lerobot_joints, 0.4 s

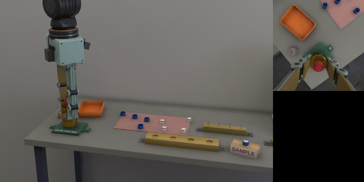R joints 27 53 88 0 39 108, 811 -401 74, 0 0 -100, -71 71 0, 49. Torso joints 151. Camera 331 643 544, 22 -91 -34, -97 -23 0
{"j1.pos": 27.2, "j2.pos": 53.3, "j3.pos": 88.0, "j4.pos": 0.0, "j5.pos": 38.6, "j6.pos": 107.9, "grip.pos": 28, "t1.pos": 150.6}

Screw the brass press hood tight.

{"j1.pos": 27.1, "j2.pos": 53.3, "j3.pos": 88.0, "j4.pos": -0.1, "j5.pos": 38.6, "j6.pos": 146.2, "grip.pos": 25, "t1.pos": 150.6}
